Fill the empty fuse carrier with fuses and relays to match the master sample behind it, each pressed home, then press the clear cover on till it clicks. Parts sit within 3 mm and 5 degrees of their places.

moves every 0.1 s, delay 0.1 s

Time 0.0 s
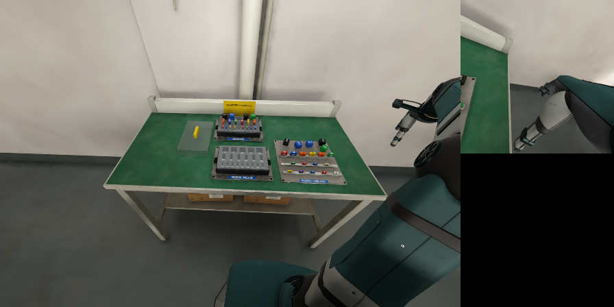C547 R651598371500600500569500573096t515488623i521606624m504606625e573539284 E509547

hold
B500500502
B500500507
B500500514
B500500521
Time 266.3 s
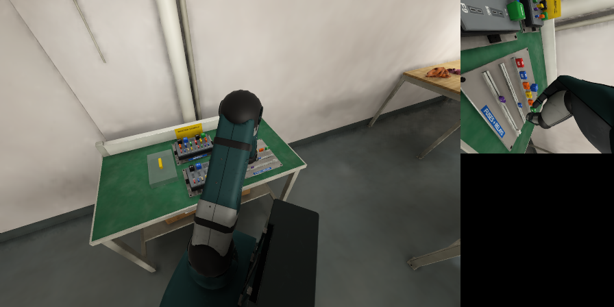C546 R535674416559577524462501592005t515532624i515562626m507544574e506552339 E432546

hold
hold
hold
hold
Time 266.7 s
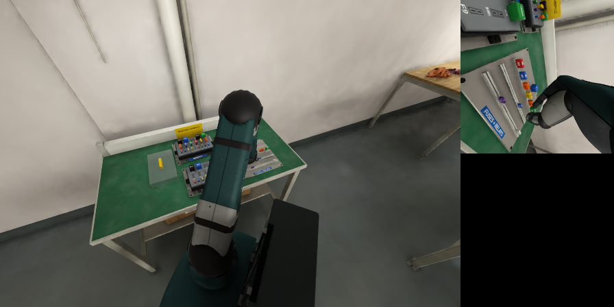C546 R535674416559577524462501592005t515532624i515562626m507544574e505552339 E432546

hold
hold
R498512500
R496525500500500501500
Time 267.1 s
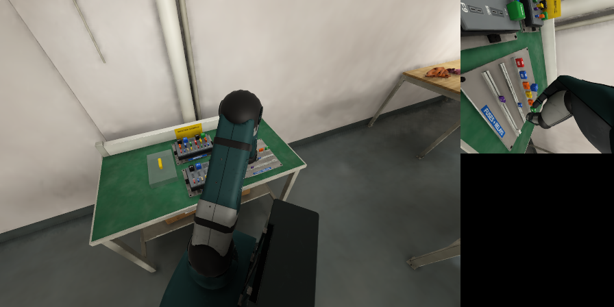C546 R535674416559577524462501592005t515532624i515562626m507544574e506554340 E432546

R494531500500500502500
R494531499
R495525499
R496517500500500501500
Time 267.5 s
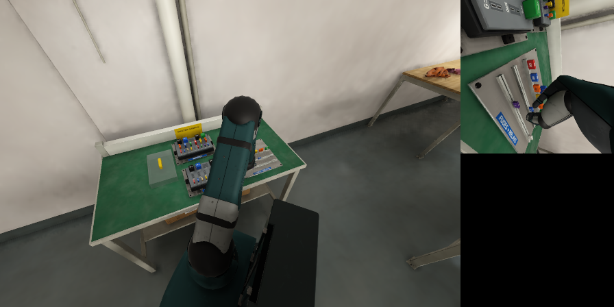C546 R533688415558578523462501592005t515532624i515562626m507544574e507562348 E432546

R498508500
hold
hold
R499500500
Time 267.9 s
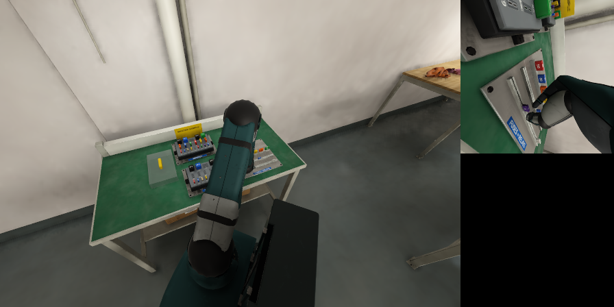C546 R532691415557579523462500592005t515532624i515562626m507544574e507564349 E432546

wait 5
R499499500
hold
hold
hold
R500504500
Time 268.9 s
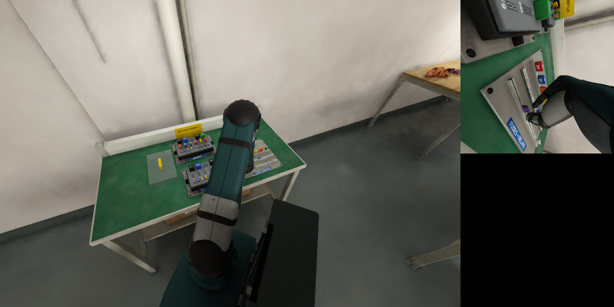C546 R532691416557579523462500592005t515532624i515562626m507544574e507564349 E432546

R499508501501500500500
R499509501
R500507500
R500503500
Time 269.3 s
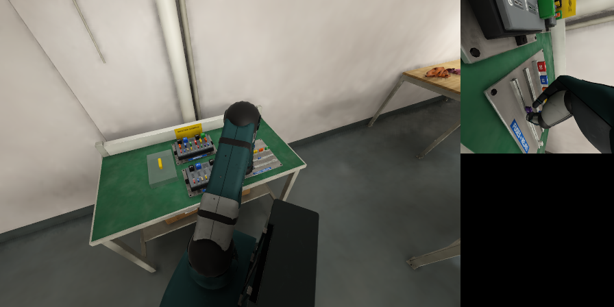C546 R531694416557579524462500592005t515532624i515562626m507544574e508567351 E432546

R500501500
hold
Rt500505500i501494500
hold
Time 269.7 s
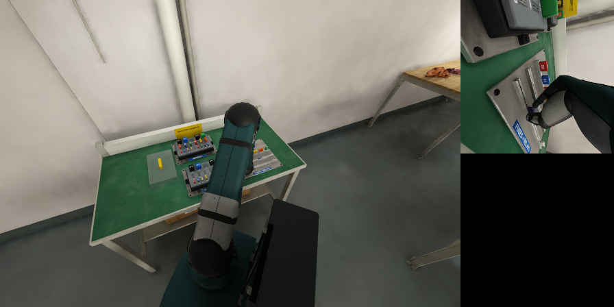C546 R532694416557579524462499592004t515533624i515561626m507544574e508567351 E432546

Rt500505500i501494500
Rt500505500i501493500
Rt500505500
Rt500501499i500497499
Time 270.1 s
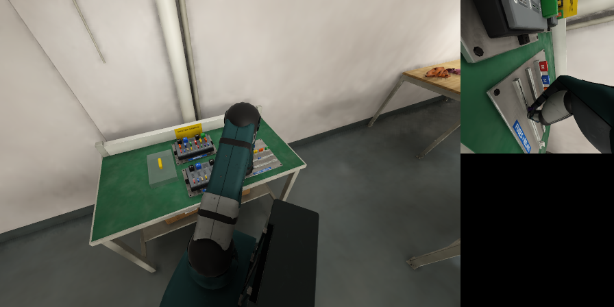C546 R532694416557579524462499592000t515538625i516555626m507544574e508567351 E432546

Rt501505497i501494497m500500499
Rt501509496i502491496m500500497
hold
Ri501492497m500500497
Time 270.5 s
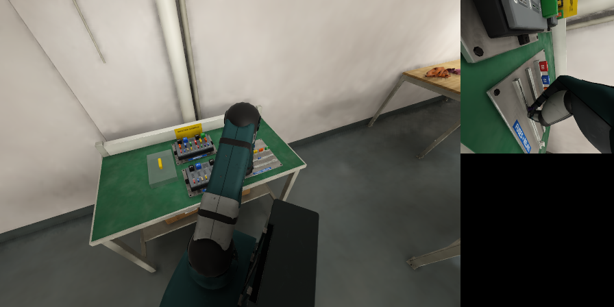C546 R532694416557579524462499592000t516538624i517554625m507544572e508567351 E432546

Rm500500497
Rm500500497
Rm500500497
R500496500
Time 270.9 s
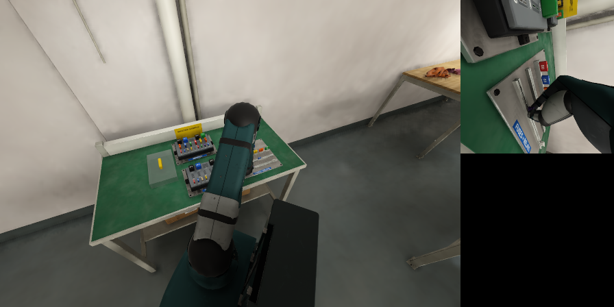C546 R532694416557579524462499592000t515538624i516554625m507544568e508567351 E432546

R500490500m500500497
R500482500
R500475500
R502470504t501508498m500500497
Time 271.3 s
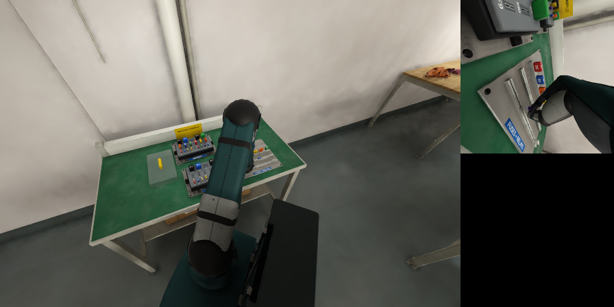C546 R531687416557579524462499592000t515538624i516554625m507544565e506561347 E432546

R504467512
R508470523
R512479535
R514489542
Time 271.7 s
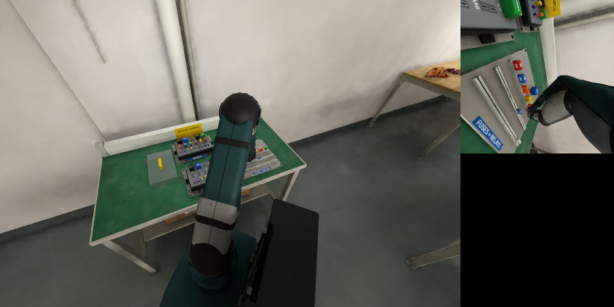C546 R535675426557579524462500592000t515538624i516554625m507544563e506556343 E432546

R514496545
R514499545500500500500
R514500545
R514500546
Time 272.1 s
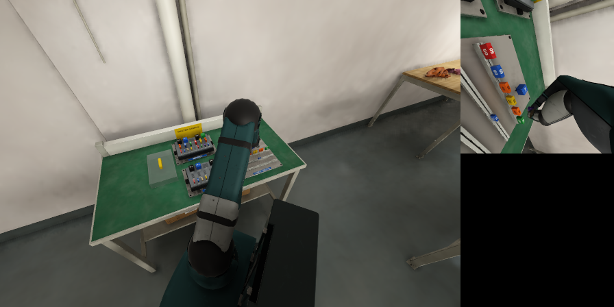C546 R542674446557579523462500593000t515538624i516554625m507544563e508565350 E432546

R514500545
R513500541
R510500536
R506500525
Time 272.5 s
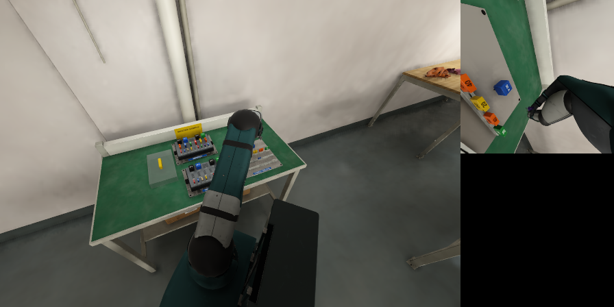C546 R548674464557579523462501593000t515538624i516554625m507544563e510578358 E432546

R502500511
hold
hold
hold
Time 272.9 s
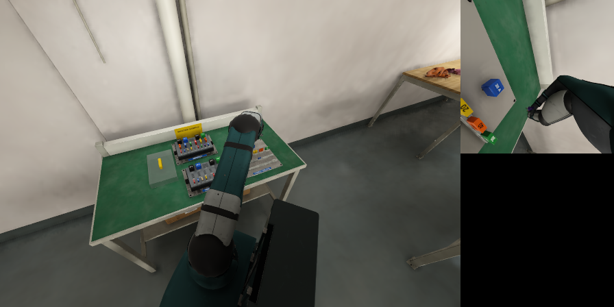C546 R548674466557579523462500593000t515538624i516554625m507544563e511581359 E432546

hold
R500500500 B500500501
B497500503
B492500508
B487500512
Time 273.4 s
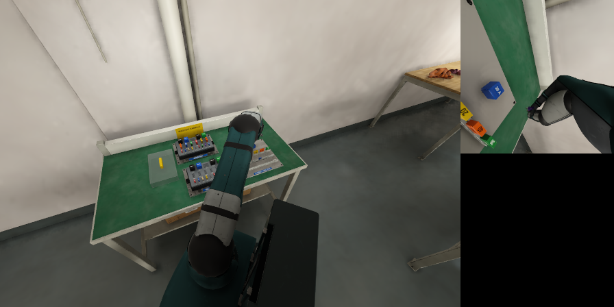C546 R548674466557579523462500593000t515538624i516554625m507544563e511581358 E432546

R501500499500500500500 B481500515
R500500500 B475500519
B470500522
R500499500 B466500526
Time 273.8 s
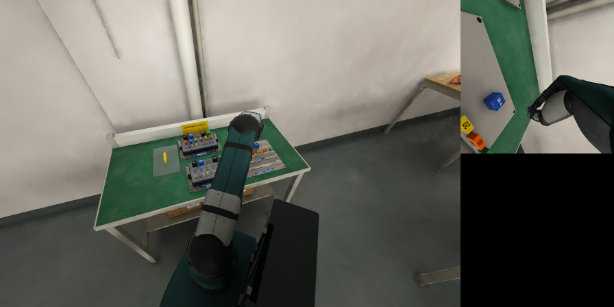C546 R548674466557579523462500593000t515538624i516554625m507544563e511581359 E432546

B461500533
R499500500 B456500539
B452499545
B448499551
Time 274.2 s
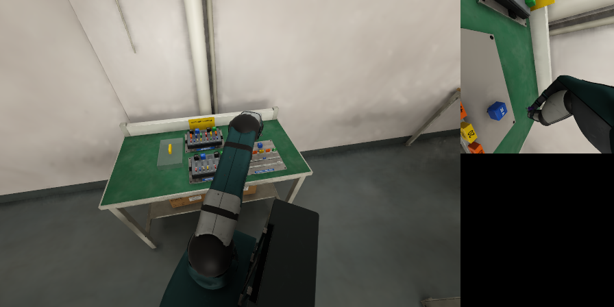C546 R548674467557579524462500592000t515538624i516554625m507544563e510581359 E432546

B444499556
R500500500 B441498561
B438498567
B435497569
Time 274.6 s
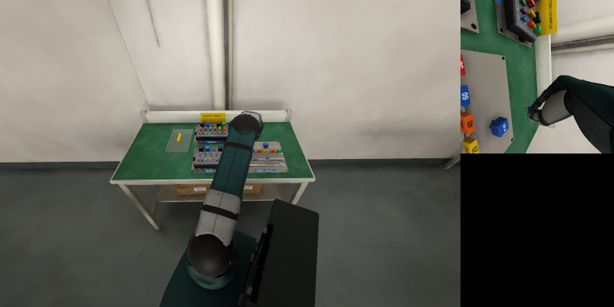C546 R548674467557579524462500592000t515538624i516554625m507544563e511581359 E432546

R500500500 B433497573
B431496576
B429496578
B429496578
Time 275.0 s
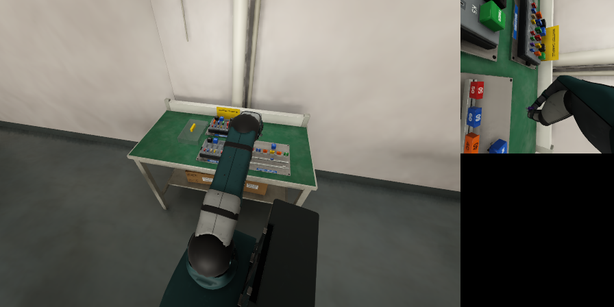C546 R548674467557579524462500592000t515538624i516554625m507544563e511581359 E432546

B428495579
B428495580
B428495578
B428495577
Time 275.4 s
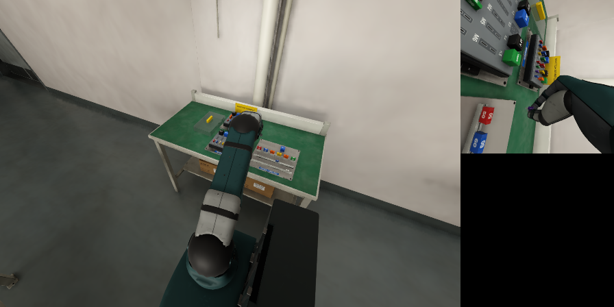C546 R548674467557579524462500592000t515538624i516554625m507544563e510581359 E432546

B430495575
B432495573
B433495571
B435495568
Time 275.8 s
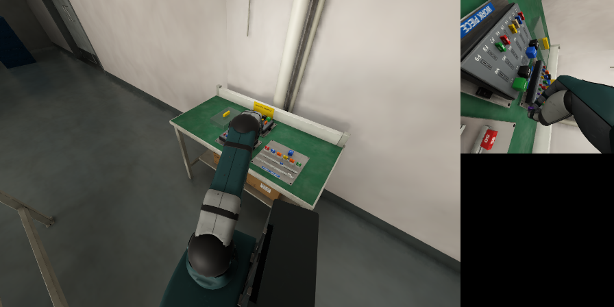C546 R548674467557579524462500592000t515538624i516554625m507544563e511581359 E432546

B439496565
B442496561
B446496557
B450497553
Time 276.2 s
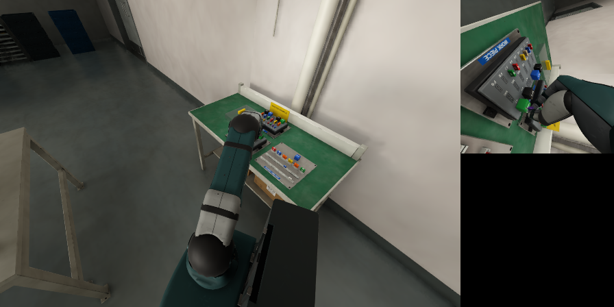C546 R548674467557579524462500592000t515538624i516554625m507544563e510581359 E432546

B453497548
B458497544
R500500500 B463498538
B468498531
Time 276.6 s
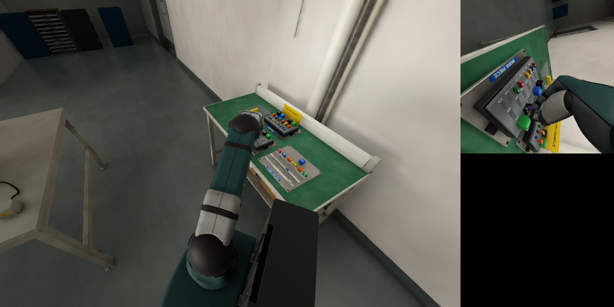C546 R548674467557579524462500592000t515538624i516554625m507544563e510581359 E432546

B473499526
R500500500 B478499520
B483499515
R501500500 B489499510
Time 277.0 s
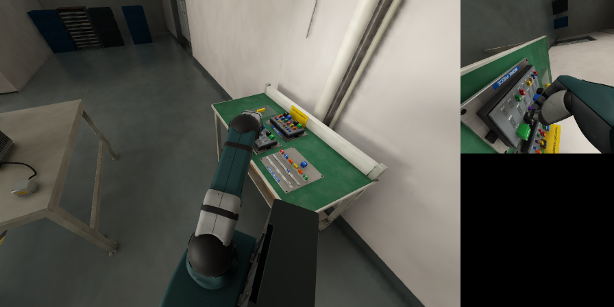C546 R548674466557579524462500592000t515538624i516554625m507544563e510581359 E432546

B495499504
R499500501
hold
hold
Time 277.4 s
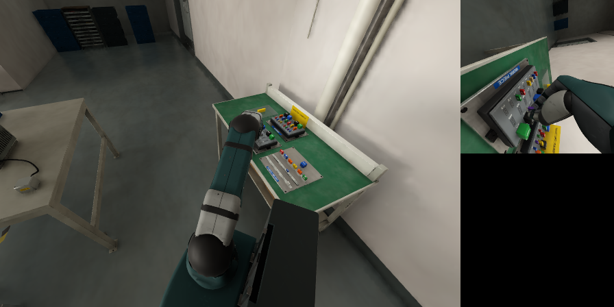C546 R548674467557579523462500593000t515538624i516554625m507544563e511581359 E432546

hold
hold
hold
hold
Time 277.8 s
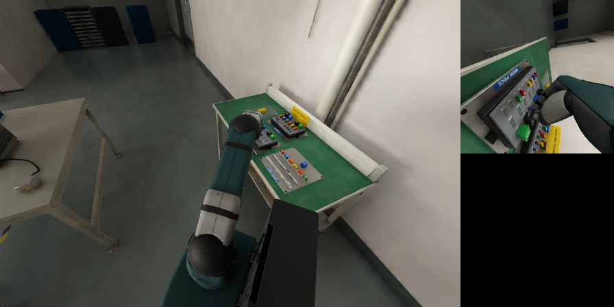C546 R548674467557579523462500593000t515538624i516554625m507544563e511581359 E432546

hold
R500502500
R499511499504501500500
R498519499507501500500
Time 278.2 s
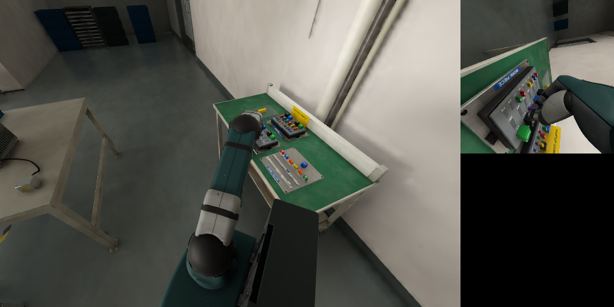C546 R548676467557578525463498593000t515538624i516554625m507544563e511582359 E432546

R497520499507501500500
R498516500505501500500
R499510499503500500500
hold
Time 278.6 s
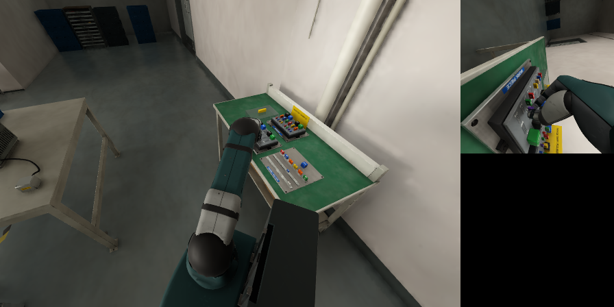C546 R547683466558576530464491593000t515538624i516554625m507544563e511586360 E432546

hold
R500499500500500500500
hold
R500500500
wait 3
R500502500
R500504500500499499500
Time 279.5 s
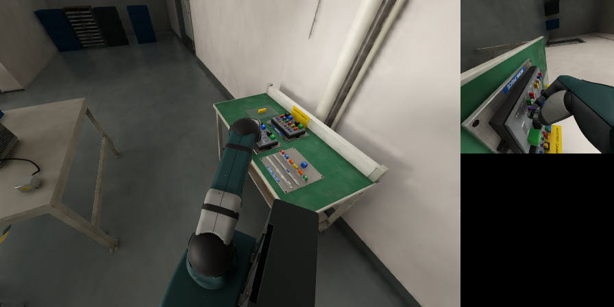C546 R547683467558576530464491593000t515538624i516554625m507544563e511586361 E432546

R500503500t501509497i501493498m500501500
R500502500
hold
R500502500
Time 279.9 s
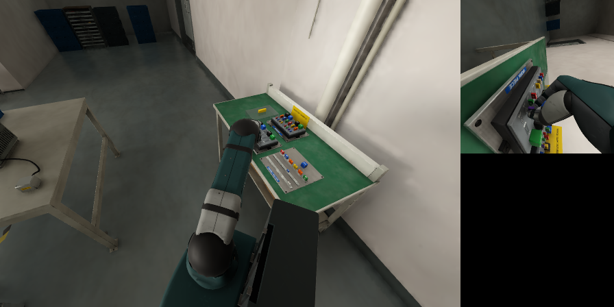C546 R548684467558575531463491592000t515539624i516555626m507545563e511587361 E432546

R500503500
R501503500
hold
hold
